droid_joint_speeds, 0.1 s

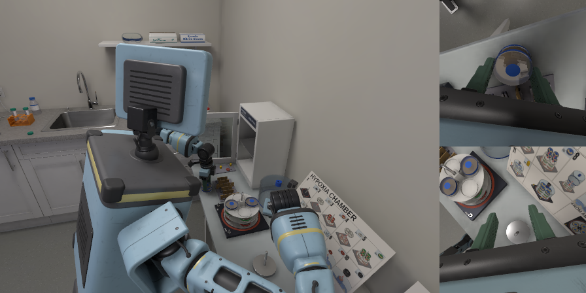R joints 124 72 -97 132 -94 59 23, 440 -228 233, 43 38 -82, 65 -76 -2, 50. L joints 92 57 -90 113 77 -80 10, 430 276 37, 1 -2 -100, 72 69 -1, 58. Torso joints 466. Base. Camera -72 -628 850, 47 74 -49, 85 -53 2

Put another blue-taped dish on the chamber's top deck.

[0.02, 0.00, 0.01, 0.00, 0.02, 0.01, 0.00, 0.55, 0.28, -0.22, -0.05, 0.24, 0.16, -0.18, -0.02, 0.52, -0.005, 0.000, 0.000, 0.00]
